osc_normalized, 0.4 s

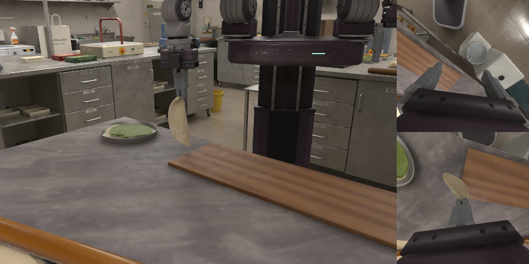R 370 -320 197, 2 5 -100, 12 99 5, 3. L 341 234 302, 0 0 -100, 0 100 0, 94. Base. Camera 1292 -108 408, -93 -17 -32, -18 98 -1

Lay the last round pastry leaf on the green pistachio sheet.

[-0.381, -0.499, -0.002, -0.008, -0.001, 0.271, 1.00, 0.000, -0.002, 0.001, 0.000, 0.000, 0.000, -1.00, 0.000, 0.000, 0.000]
